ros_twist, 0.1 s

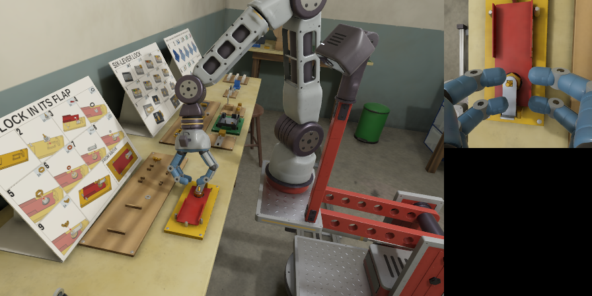R 599 306 49, -17 39 -90, 98 5 -17, 22, tips 18 -19 130, 18 19 130, -18 19 131, -18 -19 130. Base. Camera 439 942 539, 12 -86 -49, -98 -19 8

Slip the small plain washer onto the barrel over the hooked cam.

twist: {linear: {x: 0.207, y: 0.112, z: -0.028}, angular: {x: -0.20, y: -0.31, z: 0.00}}
gripper: {position: 0.022}
thumb: {thumb_x: 0.000, thumb_y: 0.000, thumb_z: 0.000}
index: {index_x: 0.000, index_y: 0.000, index_z: 0.000}
middle: {middle_x: 0.000, middle_y: 0.000, middle_z: 0.000}
ring: {ring_x: 0.000, ring_y: 0.000, ring_z: 0.000}
cmd_vel: {linear: {x: 0.000, y: 0.000}, angular: {z: 0.00}}
